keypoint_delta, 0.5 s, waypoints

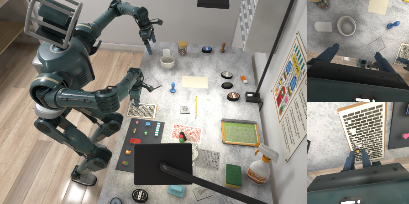R -107 1062 981, 0 100 -1, -13 -1 -99, 21. L -22 903 1284, 26 96 -5, -17 0 -98, 110. Base. Camera 1086, -1 73 68, 100 2 0

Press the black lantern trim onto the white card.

R500498500497501479503501521 B500500500
